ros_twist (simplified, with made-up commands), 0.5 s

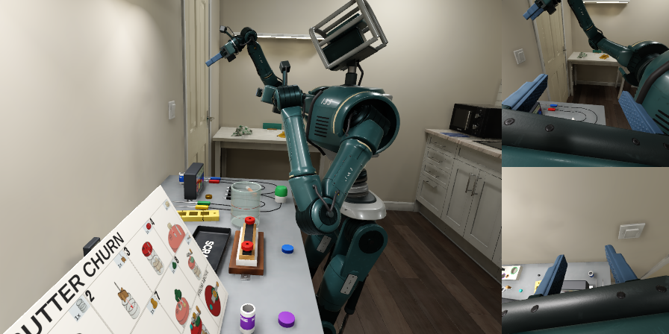R 533 -361 538, 82 7 -57, 8 -100 0, 59. L 284 69 430, 0 -100 -7, -98 2 -21, 110. Base. Camera 421 1076 499, -6 -96 -28, -100 5 4

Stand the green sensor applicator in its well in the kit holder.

right_twist: {linear: {x: 0.000, y: 0.000, z: 0.000}, angular: {x: 0.00, y: 0.00, z: 0.00}}
right_gripper: {position: 0.059}
left_twist: {linear: {x: 0.051, y: -0.122, z: -0.058}, angular: {x: 0.38, y: 0.26, z: 0.08}}
left_gripper: {position: 0.098}
cmd_vel: {linear: {x: 0.000, y: -0.001}, angular: {z: -0.001}}
